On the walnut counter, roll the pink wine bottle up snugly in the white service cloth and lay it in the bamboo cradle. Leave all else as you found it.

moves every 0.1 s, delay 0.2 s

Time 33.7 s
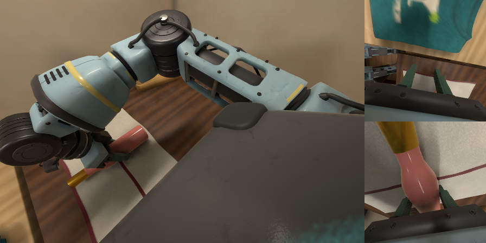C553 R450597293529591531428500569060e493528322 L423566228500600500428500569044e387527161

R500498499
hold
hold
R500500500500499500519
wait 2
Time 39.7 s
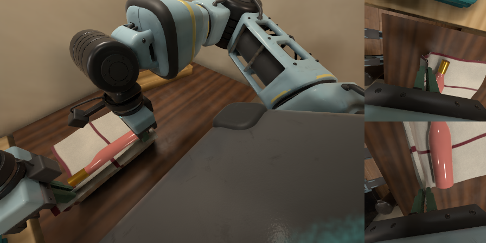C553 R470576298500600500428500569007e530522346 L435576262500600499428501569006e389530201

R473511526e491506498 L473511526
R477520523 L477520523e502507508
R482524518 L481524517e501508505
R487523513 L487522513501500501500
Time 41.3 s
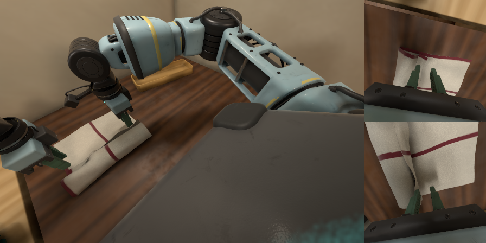C553 R451587316500600500428500569026e523529344 L416586280500600500428500569026e391535207

R500486493 L496477493
R500487484 L493478482
R500490476500500500503 L491481470500500500520e491490471
R500494468e488492493 L488485460e489492460
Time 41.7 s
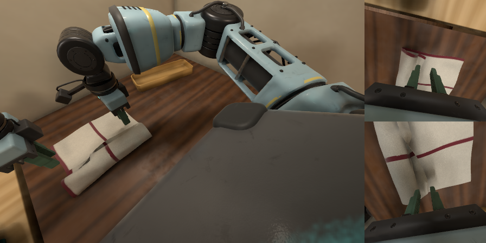C553 R451582312500600500428500569026e521527343 L414577276499600500428500569026e390531203

R500498462500500500503e485492491 L487487454500500500534e489495455
R501502462 L487488452e493497453
R503505466500500500503 L487490452499500499528e495501452
R504504474 L487489454e499499454
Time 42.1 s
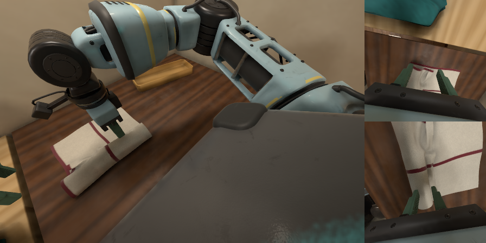C553 R451580297500600500428500569032e515524340 L409571257499600500428499569067e386529184

R505505482 L488491459500500500529
R505505489 L491493469
R504503495 L495495481
R502503499 L498498491
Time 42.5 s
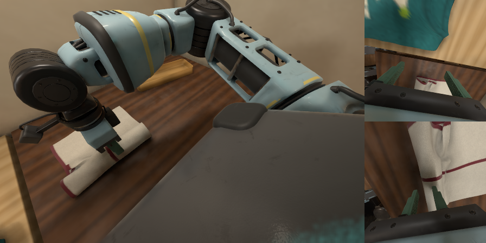C553 R453582288500600501428499569035e512524338 L404567239499600501428499569110e386529166

L499499497
R500500500 L499500500499500500500
hold
R500501500
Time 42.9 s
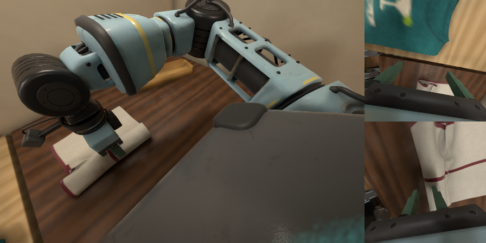C553 R454583287500600500428500569035e512524338 L404566236499600500428500569110e386529163

R501506498
R501511498
R496508504
R490503510499500499500 L500500500
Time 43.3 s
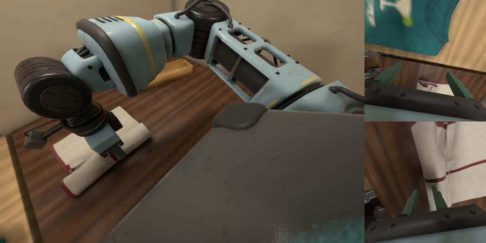C553 R454585287499600500428499569034e512526338 L403566237499600500428500569110e386529164

R487503513
R486503514
R486504514e496501498
R487505513
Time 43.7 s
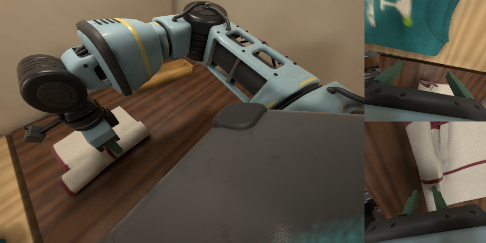C553 R449585292500600500428500569035e511527337 L404566237499600500428500569110e386529164

R487505513
R486505514
R483503516
R480499519
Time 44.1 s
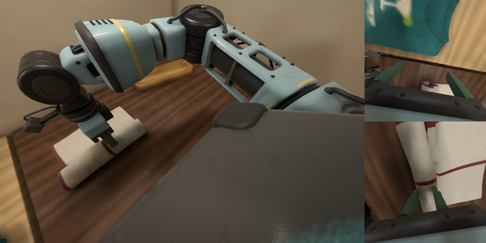C553 R443586298500600500428500569035e509528337 L403567237500600500428500569110e386529164

R479500520
R479503521
R479505521e490502493
R480508520e491502493
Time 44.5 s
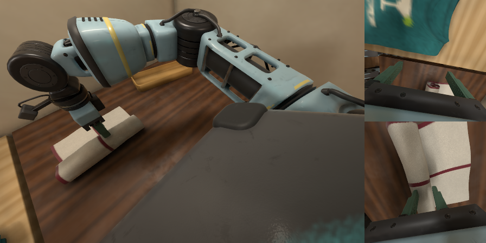C553 R434585306501600499428501569035e505529334 L403567237499600500428500569110e386529164

R479511520
R480512519
R484505515
R489494510
